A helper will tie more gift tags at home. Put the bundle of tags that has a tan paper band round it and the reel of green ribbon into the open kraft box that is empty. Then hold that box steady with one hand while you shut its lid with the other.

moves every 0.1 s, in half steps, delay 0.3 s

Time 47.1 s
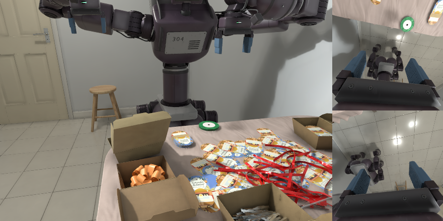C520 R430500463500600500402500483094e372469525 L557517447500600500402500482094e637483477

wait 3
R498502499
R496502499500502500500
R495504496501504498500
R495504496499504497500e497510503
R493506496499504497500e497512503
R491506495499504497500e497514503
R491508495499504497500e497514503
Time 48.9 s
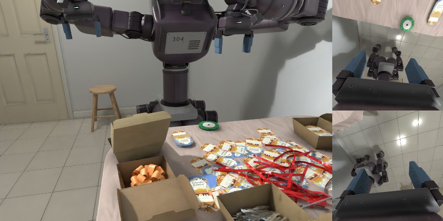C520 R425504460506600498400506492094e370476527 L557517447500600500402500482094e637483477

R489522488500508492500e496532501
R490526486502508492500e497532497
R492528487502510492500e497536497
R495530484500510492500e497540497
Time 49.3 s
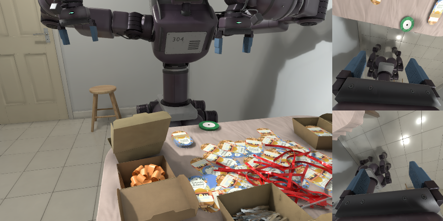C520 R423509458511599498401511498094e369482528 L557517447500600500402500482094e637483477

R495530482500508492500e498540493
R497532482500506492500e502534488
R502538480503506490500e502540488 Le501506498
R505540478503506490500e505544485
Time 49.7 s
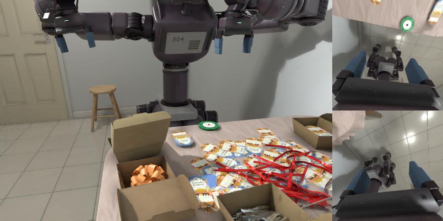C520 R421515454517599498402517505094e368490527 L558518446500600500402500482094e637483477

R508536480503506490500e506544481
R511538478503506490500e507544477
R517542474503504490500e507542477
R521546473505504491500e511550472
